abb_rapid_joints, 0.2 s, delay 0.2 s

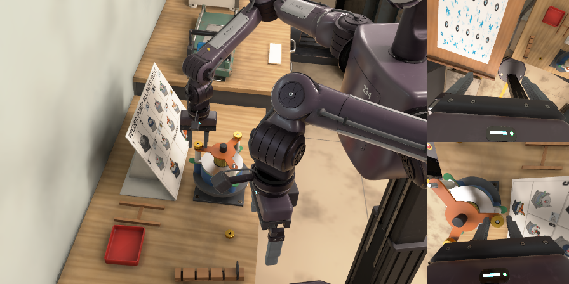R joints 88 60 -117 94 -61 -3 -138, 452 -348 184, 0 0 -100, 99 -15 0, 38. L joints 161 48 -142 112 -85 41 135, 415 297 541, 0 0 -100, 0 -100 0, 110. Torso joints 921. Base. Camera 611 836 1245, -13 -74 -66, -99 14 4
T_ROB_R: MoveAbsJ [88.4,60.4,-117.5,94.3,-61.1,-3.2,-137.8], vmax, fine, tool0;
T_ROB_R: g_MoveTo 37.9;
T_ROB_L: MoveAbsJ [161.4,48.3,-142.1,112.2,-84.7,40.7,134.9], vmax, fine, tool0;
T_ROB_L: g_MoveTo 110.0;
Set_torso [921.1];
Set_base [0.0,0.0,0.0];

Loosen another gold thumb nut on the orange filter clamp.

T_ROB_R: MoveAbsJ [82.1,61.0,-110.0,92.9,-63.4,-5.2,-91.8], vmax, fine, tool0;
T_ROB_L: MoveAbsJ [161.0,48.7,-142.2,112.8,-84.1,40.0,135.5], vmax, fine, tool0;
Set_torso [926.6];
